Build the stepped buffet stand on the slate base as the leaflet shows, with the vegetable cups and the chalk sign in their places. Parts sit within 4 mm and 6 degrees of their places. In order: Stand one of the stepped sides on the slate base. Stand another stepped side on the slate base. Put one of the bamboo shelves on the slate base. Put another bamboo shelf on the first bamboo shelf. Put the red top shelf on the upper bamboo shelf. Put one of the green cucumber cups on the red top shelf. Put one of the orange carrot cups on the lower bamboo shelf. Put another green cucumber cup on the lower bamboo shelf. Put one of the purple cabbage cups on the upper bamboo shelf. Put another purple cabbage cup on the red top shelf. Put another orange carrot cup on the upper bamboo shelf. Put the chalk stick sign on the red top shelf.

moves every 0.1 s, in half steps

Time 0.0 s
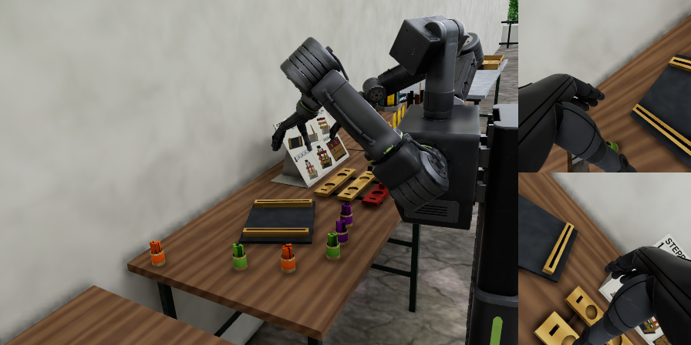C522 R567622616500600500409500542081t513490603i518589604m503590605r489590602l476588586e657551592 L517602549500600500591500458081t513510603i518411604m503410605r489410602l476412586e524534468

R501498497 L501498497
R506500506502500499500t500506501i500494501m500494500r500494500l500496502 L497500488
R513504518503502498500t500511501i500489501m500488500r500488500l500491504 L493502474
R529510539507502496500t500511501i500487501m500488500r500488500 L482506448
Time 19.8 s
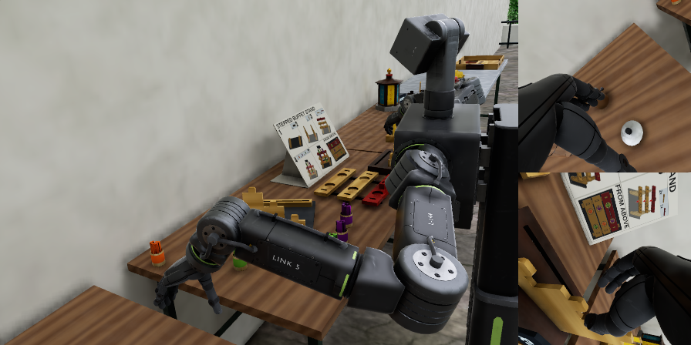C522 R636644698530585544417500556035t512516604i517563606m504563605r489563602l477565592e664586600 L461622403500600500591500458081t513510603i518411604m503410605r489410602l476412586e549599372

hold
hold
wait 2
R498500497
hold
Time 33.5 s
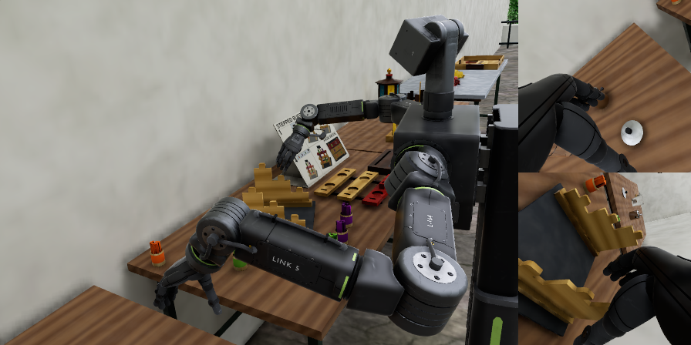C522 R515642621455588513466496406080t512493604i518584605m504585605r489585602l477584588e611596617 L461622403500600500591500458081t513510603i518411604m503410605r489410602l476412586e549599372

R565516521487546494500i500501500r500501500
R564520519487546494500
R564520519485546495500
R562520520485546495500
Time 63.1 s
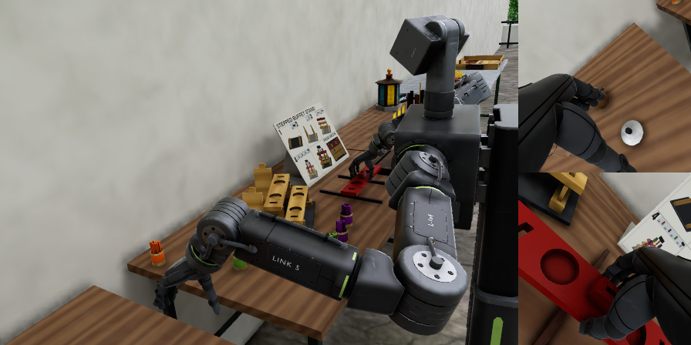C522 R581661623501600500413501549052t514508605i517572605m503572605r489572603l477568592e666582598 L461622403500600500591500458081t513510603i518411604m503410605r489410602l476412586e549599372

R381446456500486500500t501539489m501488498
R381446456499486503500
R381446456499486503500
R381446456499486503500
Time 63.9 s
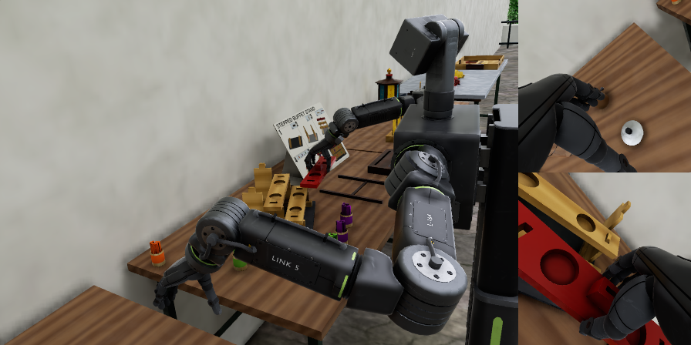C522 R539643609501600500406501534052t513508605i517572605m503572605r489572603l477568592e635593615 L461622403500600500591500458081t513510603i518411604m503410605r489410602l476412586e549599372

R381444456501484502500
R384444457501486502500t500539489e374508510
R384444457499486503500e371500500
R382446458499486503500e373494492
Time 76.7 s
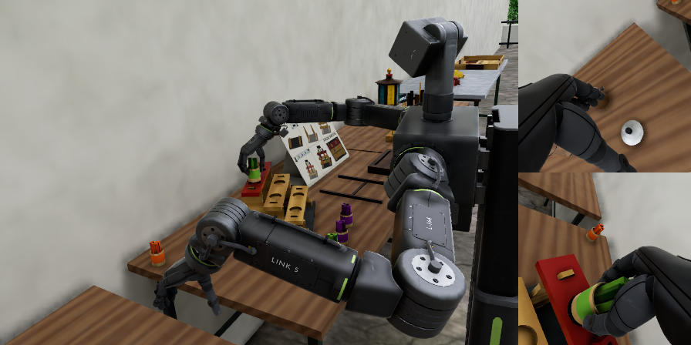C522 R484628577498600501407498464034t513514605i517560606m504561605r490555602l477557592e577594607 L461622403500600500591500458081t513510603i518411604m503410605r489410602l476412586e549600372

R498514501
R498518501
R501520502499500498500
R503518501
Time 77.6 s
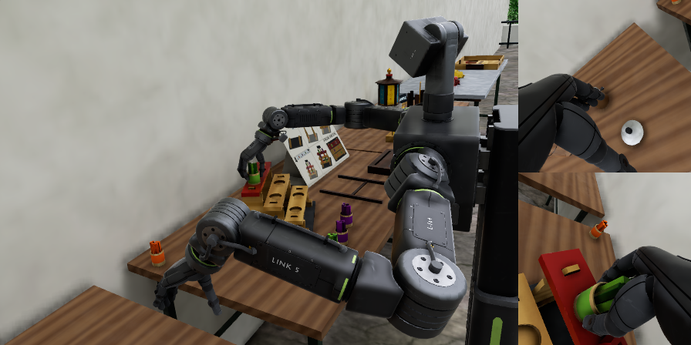C522 R484633577499600500407499464034t513514605i518560606m504561605r490555602l477557592e577597606 L461622403500600500591500458081t513510603i518411604m503410605r489410602l476412586e549600372

Rt501514497i500493498m500494498
hold
Rt500507499i500497499m500497499
R503500501t500500501i500500501m500500501
R503498501t500499500i500501500m500501500r500501500l500501500
Rt500499500i500502500m500502500r500502500l500502500
R503496501t500498500i500502500m500502500r500503500l500503500
R503494501t500498500i500503500m500503500r500504500l500504500
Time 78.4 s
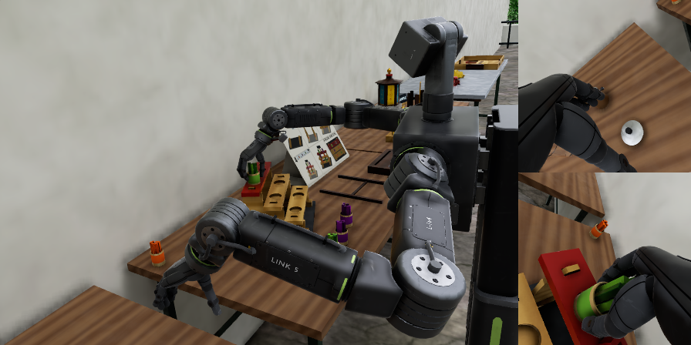C522 R484633577500600500407500464039t513511605i518563606m503563605r490557602l477559592e577597606 L461622403500600500591500458081t513510603i518411604m503410605r489410602l476412586e549600372

R503488501t500493500i500509500m500509500r500511500l500513500
R503478501t500489500i500514500m500513500r500518500l500518499
R509468488501496502500t500492500i500511500r500516500l500515498
R517458463505490504500
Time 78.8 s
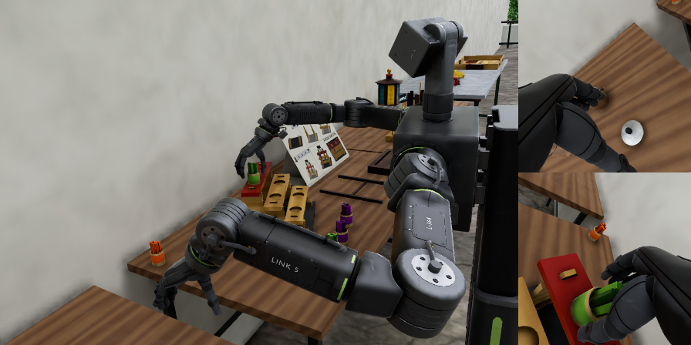C522 R484629576499600500407499463061t512502605i518576606m503575605r490575602l477577591e576595606 L461622403500600500591500458081t513510603i518411604m503410605r489410602l476412586e549600372

R529470433510482508500
R538498406514474510500
R547528389515468512500
R549546381515464512500t500501500
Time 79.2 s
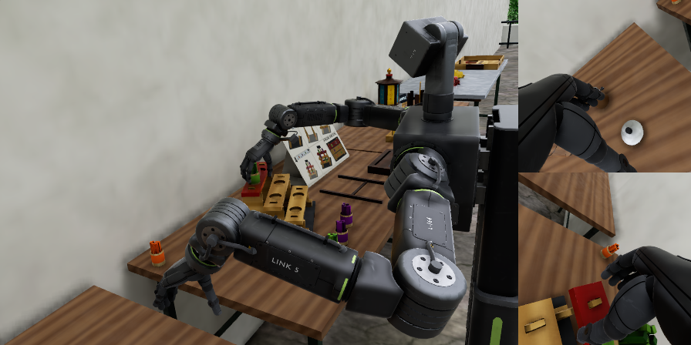C522 R490629560492599508414497449063t512501605i518577606m503576605r490577602l477576591e577595607 L461622403500600500591500458081t513510603i518411604m503410605r489410602l476412586e549600372

R550552380516464514500
R549554378516464514500e479520485
R550552380516464514500
R550552380516464511500
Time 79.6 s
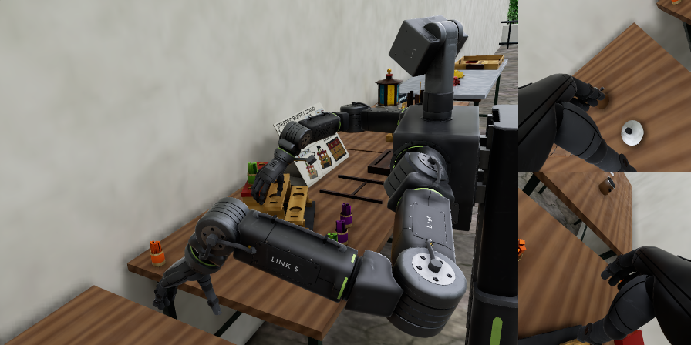C522 R496637542483597514425497434062t512502605i518577606m503576605r490577602l477576591e574599604 L461622403500600500591500458081t513510603i518411604m503410605r489410602l476412586e549600372

R549554381516466511500
R547556382515466512500
R544566395512470512500
R536580417511474510500
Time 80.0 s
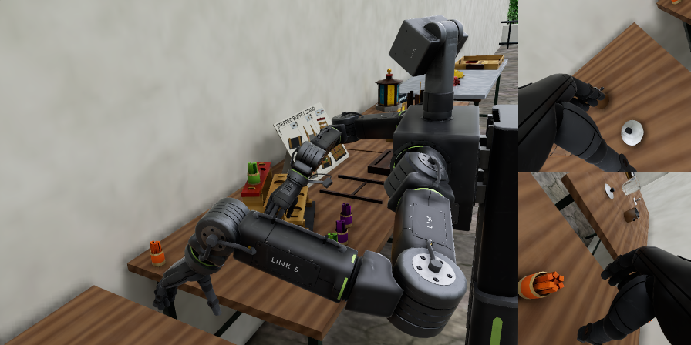C522 R504649520472594520441499419062t512502605i518577606m503576605r490577602l477576591e566605598 L461622403500600500591500458081t513510603i518411604m503410605r489410602l476412586e549600372

R526580446507482507500
R515566472
R508544490
hold
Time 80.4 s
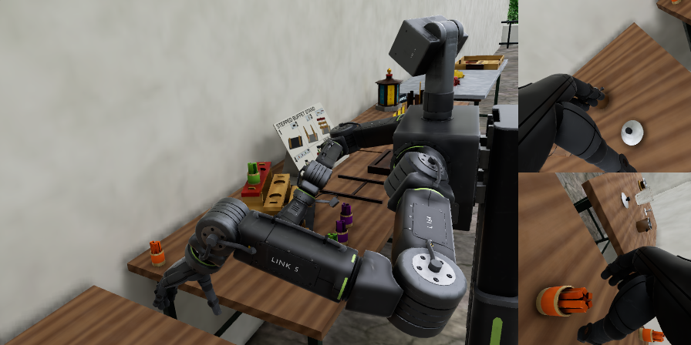C522 R506660515468593520446500416062t512502605i518577606m503576605r490577602l477576591e564613593 L461622403500600500591500458081t513510603i518411604m503410605r489410602l476412586e549600372

R503508501500500500500
hold
hold
hold
R503518501t500504500i500496500m500495500r500495500l500495500
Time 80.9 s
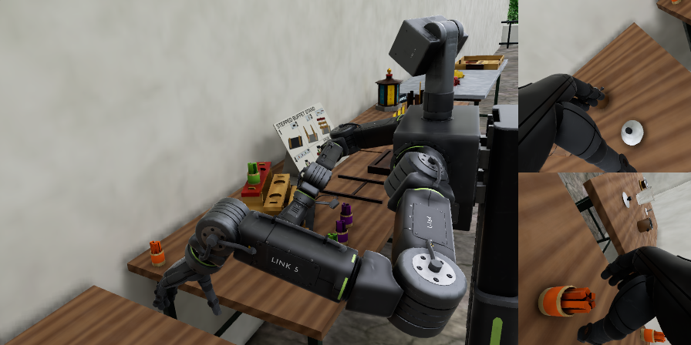C522 R506660515469593520446500416062t512502605i518577606m503576605r490577602l477576591e565613593 L461622403500600500591500458081t513510603i518411604m503410605r489410602l476412586e549600372

R503540501l500495500
R503562501t500504500i500496500m500495500r500495500l499497500e505530490
R503570501t500504500i500496500m500495500r500495500l499501499
R503562501t500504500i500496500m500495500r500495500l499502498
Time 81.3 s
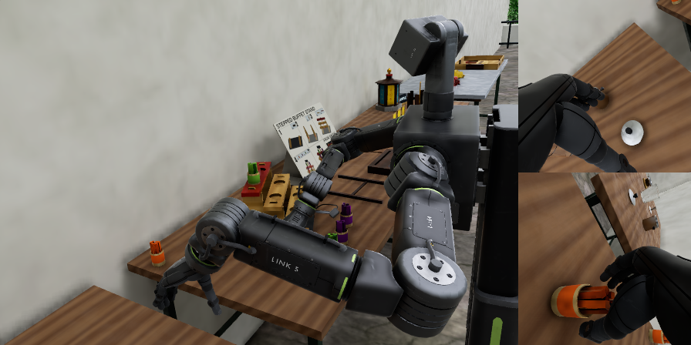C522 R506669515469593520446500416052t513507605i518572606m503570605r490571602l478568593e566618592 L461622403500600500591500458081t513510603i518411604m503410605r489410602l476412586e549599372

R503546501t500504500i500496500m500495500r500495500
R503526501t500504500i500496500m500495500r500495500
Rt500504500i500495500m500495500r500495500l500497499
Rt500504500i500495500m500495500r500495500l500495500
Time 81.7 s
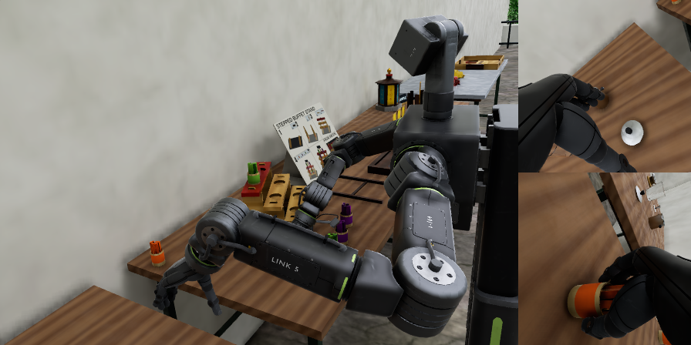C522 R506675515469593520446500416041t513511605i518566606m504564605r490564602l477569591e567621591 L461622403500600500591500458081t513510603i518411604m503410605r489410602l476412586e549599372

Rt500504500i500495500m500495500r500495500l500494500
Rt500504500i500494500m500497500r500495500l500494500
Rt500499500i500494500m500500499r500495500l500494500
Rt500502499i500498499m500499499r500495500l500493500
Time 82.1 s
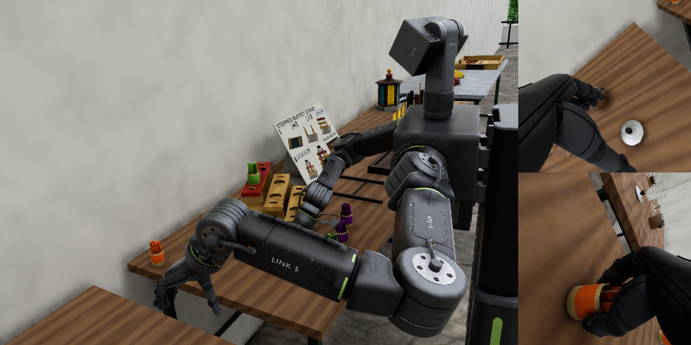C522 R506675515469593520446500416036t513512605i518561606m503561605r490558602l477561591e567621591 L461622403500600500591500458081t513510603i518411604m503410605r489410602l476412586e549599372

Rt501509499i500497499m500497499
Rt501515498i500495499m500496500
Rt501511499i499496500m500497500
Ri499494499m500496499
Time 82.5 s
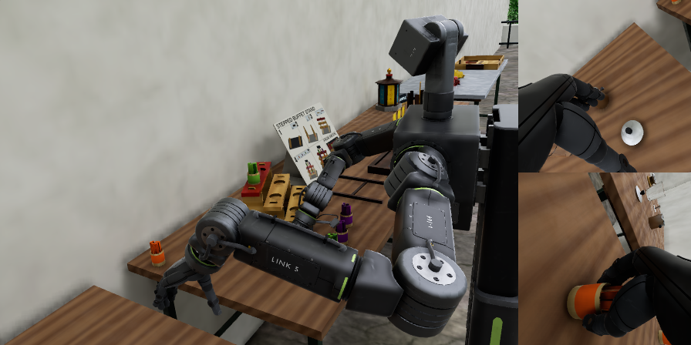C522 R506675515469593520446500416035t513514605i518562606m503561606r490555602l477557591e567621591 L461622403500600500591500458081t513510603i518411604m503410605r489410602l476412586e549599372

Rt500509499m500495499
R501490502
R501476502
R503450505500498500500
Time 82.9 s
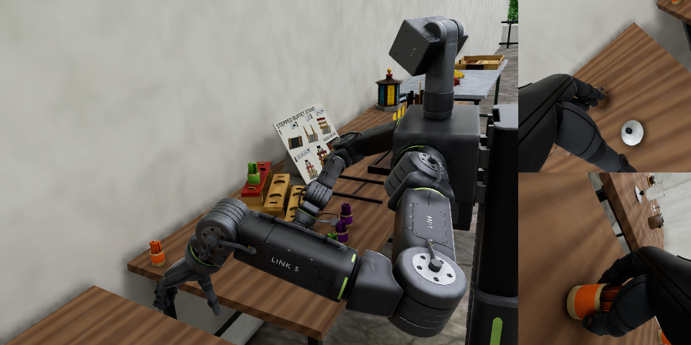C522 R506674515469593520446500416035t513514605i517561606m503561606r490555602l477557591e566621591 L461622403500600500591500458081t513510603i518411604m503410605r489410602l476412586e549599372

R506418513500496500500
R511396529500490500500
R515386547500482500500t500511498i500494499
R521392569500474500500t500513498
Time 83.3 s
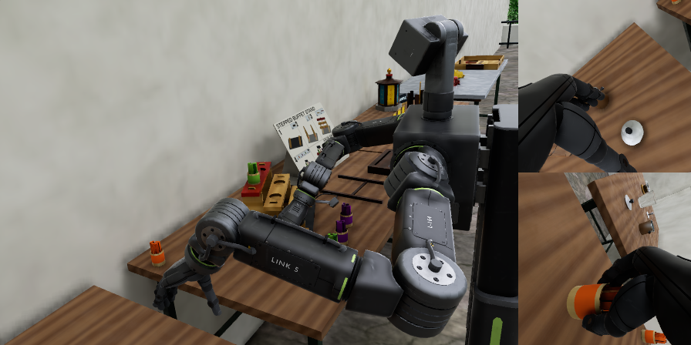C522 R507659519468593519451500413035t513514605i517561606m503561606r490555602l477557591e567611597 L461622403500600500591500458081t513510603i518411604m503410605r489410602l476412586e549599372

R527404589500466500500t500514497i500493498m500495498e567406571
R532420605500462500500i500492498e585412570
R533434614500458500500e598434564
R534444620497456499500
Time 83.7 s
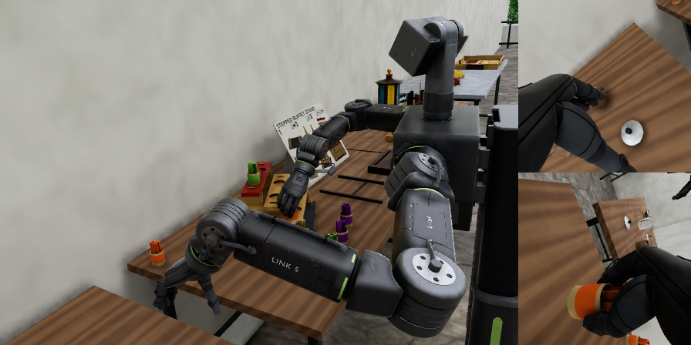C522 R512644535464593512470501405034t513514604i518561605m503561605r490555602l477557591e581596609 L461622403500600500591500458081t513510603i518411604m503410605r489410602l476412586e549600372

R534452623497454499500
R533460625497454499500
R532470624498452501500
R526494618498454501500
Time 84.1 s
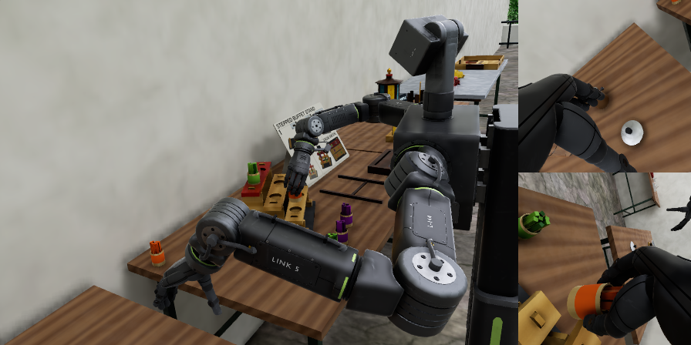C522 R517637555462593501497500400034t513514604i518561605m503561605r490555602l477557591e596594615 L461622403500600500591500458081t513510603i518411604m503410605r489410602l476412586e549599372

R517528607498460501500
R506560586500470500500
R498580558500480500500e492530495
R494578532e487526494
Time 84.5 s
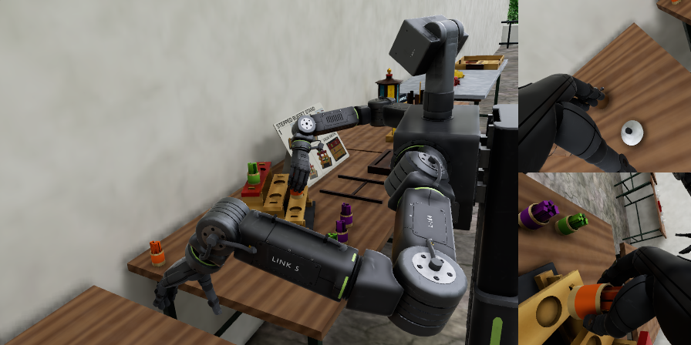C522 R518645570462592492517499401034t513514604i518561605m503561605r490555602l477557591e599599615 L461622403500600500591500458081t513510603i518411604m503410605r489410602l476412586e549599372

R494562513e485516495
R496538505e488512496
R499518503502500499500
hold
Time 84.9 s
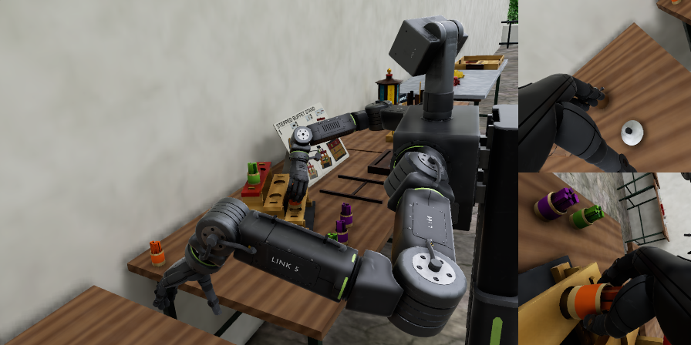C522 R517653572463593492519499402034t513514604i518561605m503561605r490555602l477557591e598601614 L461622403500600500591500458081t513510603i518411604m503410605r489410602l476412586e549600372

hold
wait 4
R502498499
Rt500514498m501494498
hold
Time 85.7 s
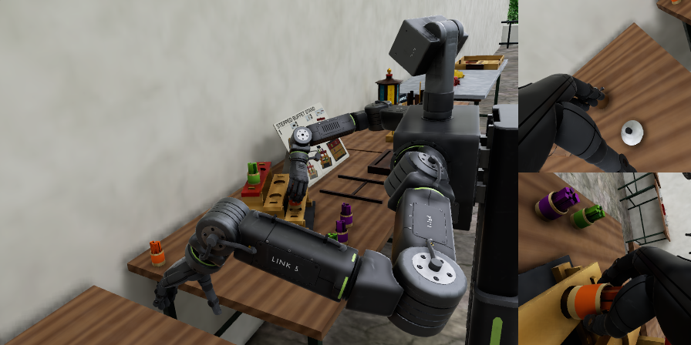C522 R517653572463593492519499402034t512514604i518561605m503561605r490555602l477557591e597601614 L461622403500600500591500458081t513510603i518411604m503410605r489410602l476412586e549599372

hold
R503506501500500504500
R503514498501500506500
R504518500
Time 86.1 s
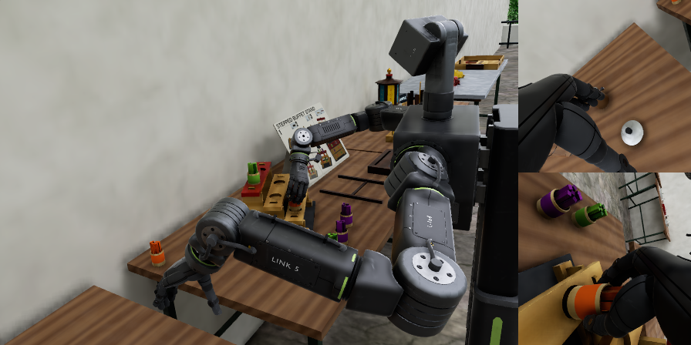C522 R517655572461592493519500402034t512514604i518561605m504560605r490555602l477557591e598602614 L461622403500600500591500458081t513510603i518411604m503410605r489410602l476412586e549599372

R504520500502500503500
R503518501
R503516501
hold
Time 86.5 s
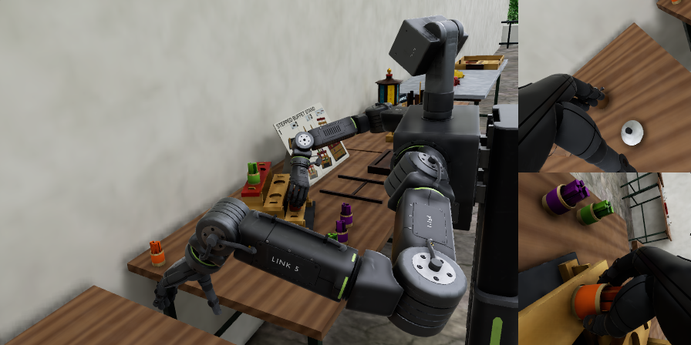C522 R517658572461592493519501402034t512514604i518561605m504560605r490555602l477557591e598603614 L461622403500600500591500458081t513510603i518411604m503410605r489410602l476412586e549599372

R502504499
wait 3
R503500501t501507499i500497499m500497499
R503498501t501500500i500500501m500500501
Rt500499500i500501500m500501500r500501500l500501500
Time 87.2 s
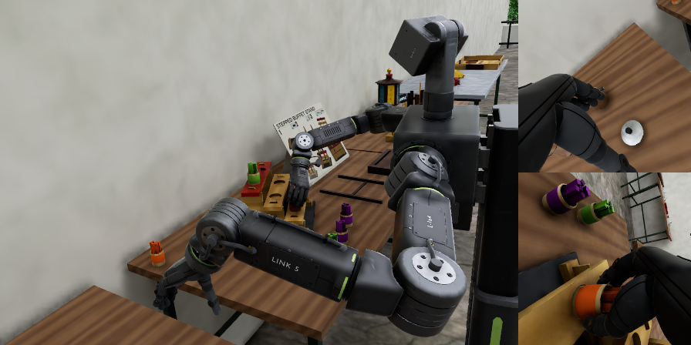C522 R517658572461592493519501402036t512512604i518561605m504561605r490555602l477557591e598604614 L461622403500600500591500458081t513510603i518411604m503410605r489410602l476412586e549599372

R503496501t500499500i500502500m500502500r500502500l500502500
R503494501t500498500i500502500m500502500r500503500l500503500
R503492501t500498500i500503500m500503500r500504500l500504500
R503484501t500493500i500509500m500509500r500511500l500513500
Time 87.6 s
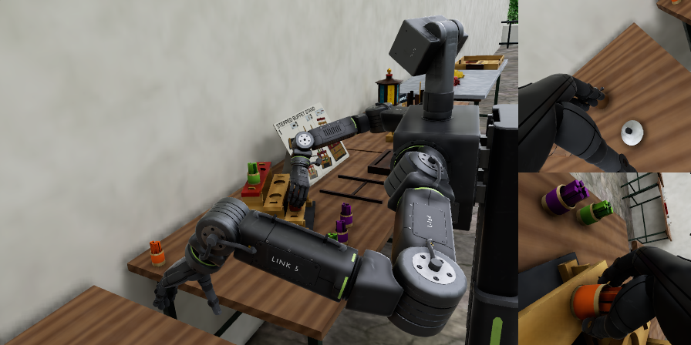C522 R517657572460592493519501402042t512510605i518564605m504564605r490559602l477561592e598603614 L461622403500600500591500458081t513510603i518411604m503410605r489410602l476412586e549599372

R503472501t500490500i500513500m500513500r500517500l499519499
R501440502t501493500l500515499
R503410498m500506500r500510500
R509392485500498500500e500460504
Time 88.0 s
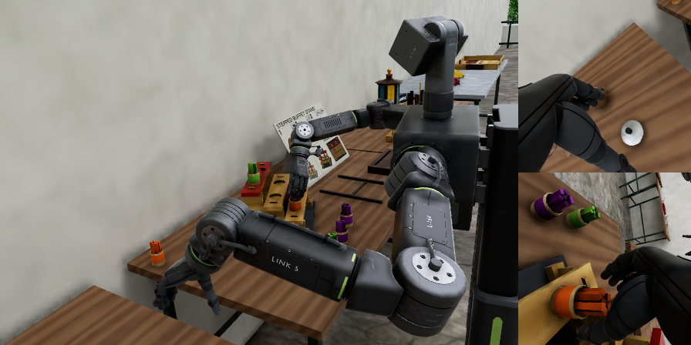C522 R517646572460592493519501402061t513502605i518576605m503576605r490576603l476578591e599600615 L461622403500600500591500458081t513510603i518411604m503410605r489410602l476412586e549599372

R521396466499494498500e500456504
R535436438499488498500
R548482414499482498500
R556518397499480498500
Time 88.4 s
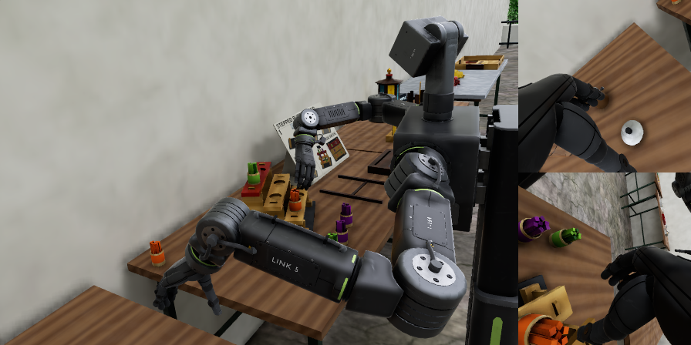C522 R523637560462592491526501403062t513502605i518576605m503576605r490577603l477578591e599595615 L461622403500600500591500458081t513510603i518411604m503410605r489410602l476412586e549600372

R560534392499478498500
R561540389499478498500
R561542389499478498500e468516489
R562544391498480497500
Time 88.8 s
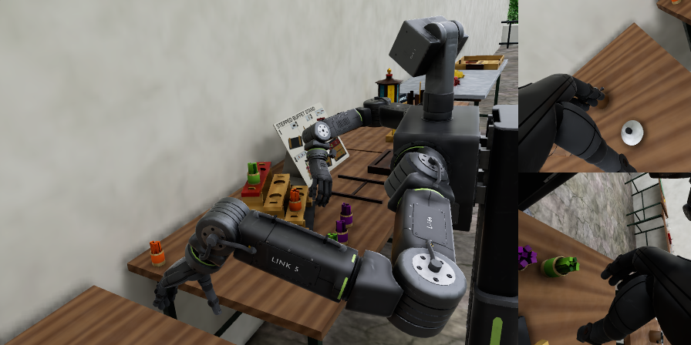C522 R533643541464592486538501407062t513502605i518576605m503576605r490577603l477578591e596598614 L461622403500600500591500458081t513510603i518411604m503410605r489410602l476412586e549600372

R558546396498480497500
R548562418499484498500
R532576445500488500500
R518572472
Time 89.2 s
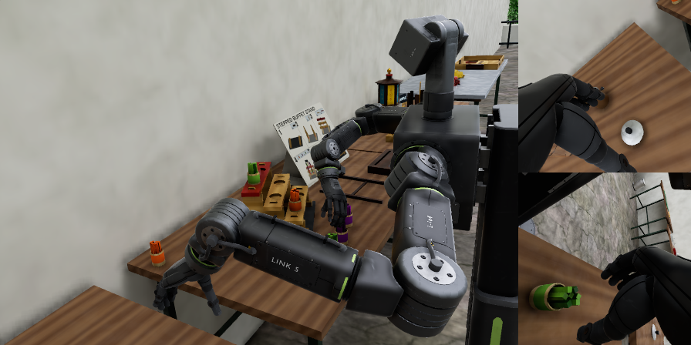C522 R540655528467593483546500411062t513502605i518576605m503576605r490577603l477578591e589603612 L461622403500600500591500458081t513510603i518411604m503410605r489410602l476412586e549599372

R510556489
R506530499
hold
R503504501
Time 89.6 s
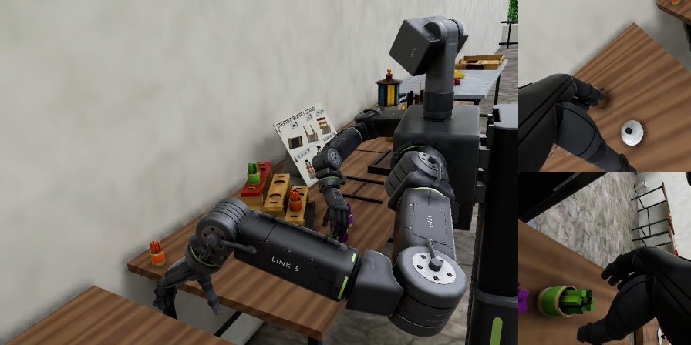C522 R541660527467593483546500411062t513502605i518576605m503577605r490577603l477578591e588607611 L461622403500600500591500458081t513510603i518411604m503410605r489410602l476412586e549599372

hold
hold
hold
R503518501t500505500i500495500m500495500r500496500l500495501e497502499
R504540502
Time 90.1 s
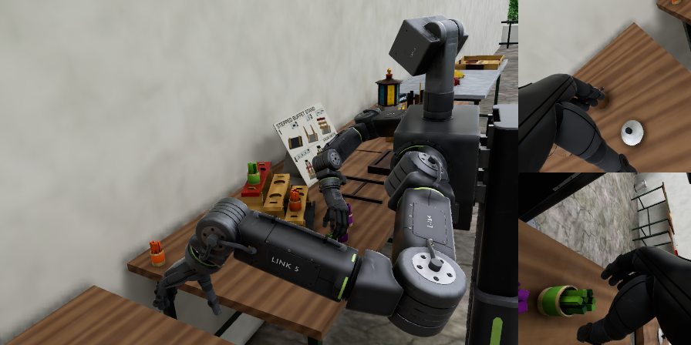C522 R541661527467593483546500411060t513503605i518575605m503576605r490576603l477577591e588607610 L461622403500600500591500458081t513510603i518411604m503410605r489410602l476412586e549599372

R504562502t500505500i500495500m500495500r500496500l500496501
R504570502t500504500i500495500m500495500r500496500l500495500
R504562502t500504500i500495500m500495500r500496500l500495500
R504546502500500500500t500504500i500495500m500495500r500496500l500496500
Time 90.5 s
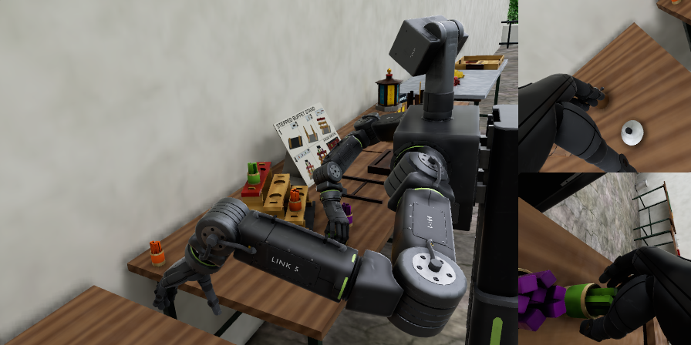C522 R541672527467593483546500411047t513509605i518568605m504569605r490571603l477569592e588612609 L461622403500600500591500458081t513510603i518411604m503410605r489410602l476412586e549600372

R503526501t500504500i500495500m500495500r500495500l500496500
R503512501t500504500i500495500m500495500r500495500l500495500
Rt500504500i500495500m500495500r500495500
Rt500504500i500495500m500495500r500494500l500496500
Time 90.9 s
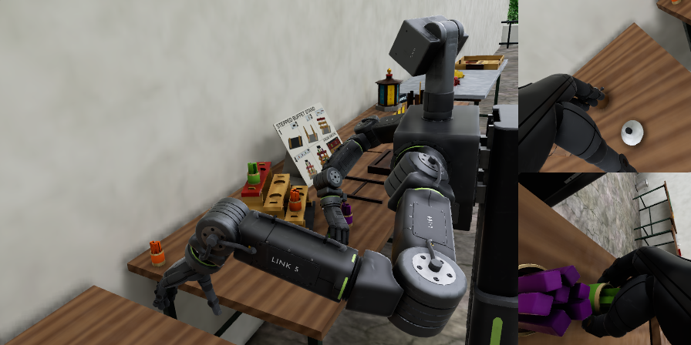C522 R541675527467593483546500411037t513513605i518563605m504563605r490565603l477564592e588614609 L461622403500600500591500458081t513510603i518411604m503410605r489410602l476412586e549600372

Rt499500500i500499500m500495500r500494499l500495500
Rt500503500i500498500m500499500r500493499l500494500
Rt500509499i499496499m500499499
Rt501515498i499494499m500498499
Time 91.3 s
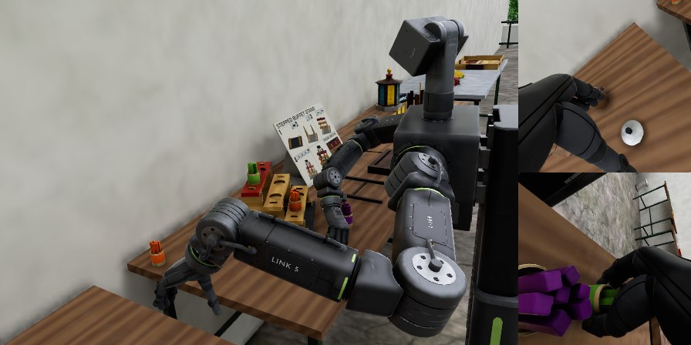C522 R541675527467593483546500411036t513513605i518561606m503561606r490557602l476558592e588614609 L461622403500600500591500458081t513510603i518411604m503410605r489410602l476412586e549600372

Rt501515497i499493498
Rt501515497i500491498m500494498r500498500l500499500
Ri500490498l500498500
hold
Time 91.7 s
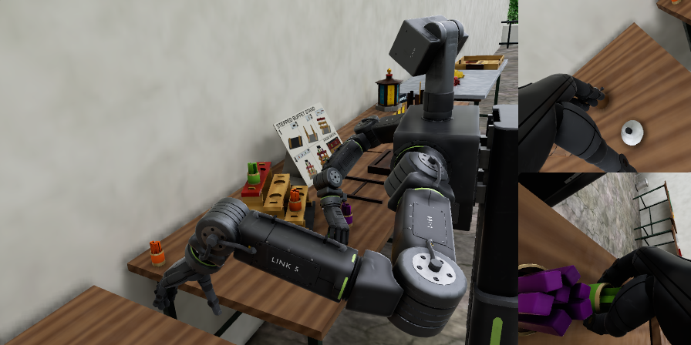C522 R541675527467593483546500411034t513515604i518561605m503561605r490555602l476556592e588614609 L461622403500600500591500458081t513510603i518411604m503410605r489410602l476412586e549600372

R503492501
R501476502
R501448506
R500416514e508454516
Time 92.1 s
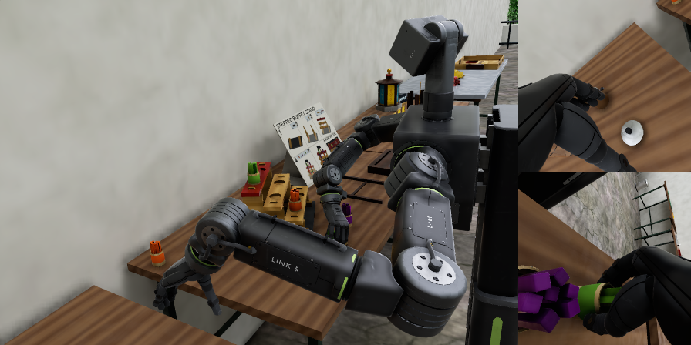C522 R541672528467593483546500411034t513515604i518561605m503561605r490555602l476555592e589612609 L461622403500600500591500458081t513510603i518411604m503410605r489410602l476412586e549600372

R498392527498502501500e517442520
R493382546499506498500
R490388567500508500500
R488398587500510500500
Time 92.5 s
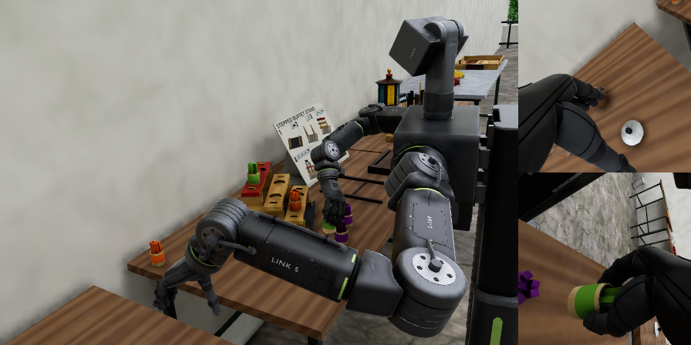C522 R540653534466593484544500410034t513515604i518561605m503561605r490555602l476555592e594602613 L461622403500600500591500458081t513510603i518411604m503410605r489410602l476412586e549600372

R486414603500512500500
R482426615500514500500
R481436622500514500500
R481442625500514500500e547472508
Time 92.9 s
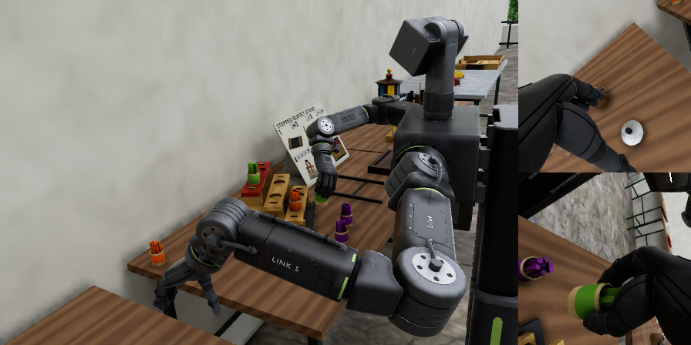C522 R536640553465593486537500407034t513515604i518561605m503561605r490555602l476555592e604596616 L461622403500600500591500458081t513510603i518411604m503410605r489410602l476412586e549600372

R480444628500514500500
R480446628500516500500
R478454629500516500500
R478466629502516499500
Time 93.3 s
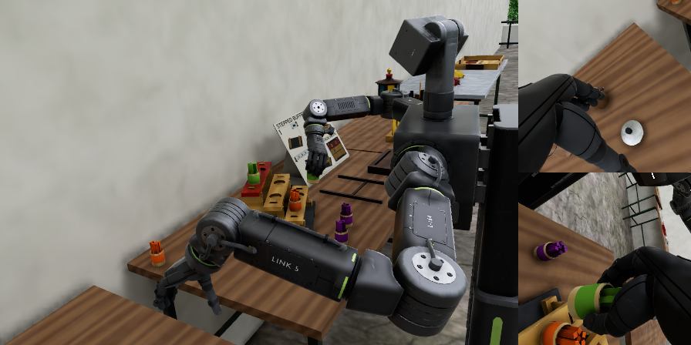C522 R533630574464593489529499404034t513515604i518561605m503561605r490555602l476555592e611593617 L461622403500600500591500458081t513510603i518411604m503410605r489410602l476412586e549599372

R472490623502514499500e494486501
R469520613502512499500e484488501
R467552595502510499500e474490500
R470580573503508501500e472508496
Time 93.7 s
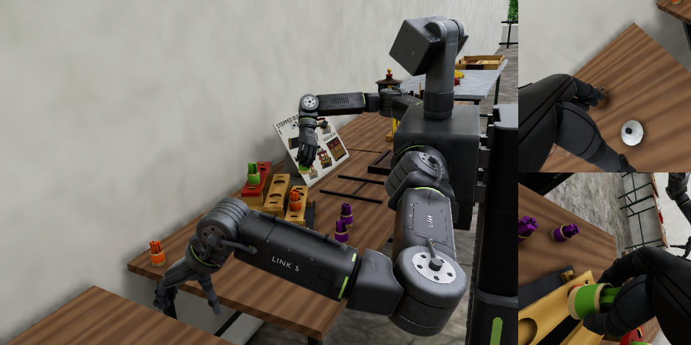C522 R527632594464593491522499402034t513515604i518561605m503561605r490555602l476555592e609591617 L461622403500600500591500458081t513510603i518411604m503410605r489410602l476412586e549599372

R474594549503506501500e469520496
R477600528e466526495
R483588515e471526495
R490564506
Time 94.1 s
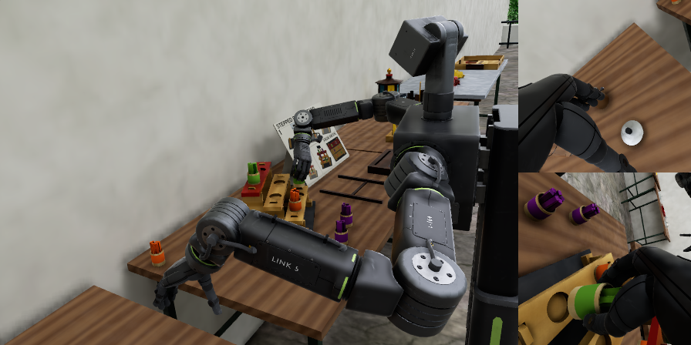C522 R523648600464593492519499402034t513515604i518561605m503561605r490555602l476555592e603595616 L461622403500600500591500458081t513510603i518411604m503410605r489410602l476412586e549600372

R495538503
R498518501
hold
R502502499
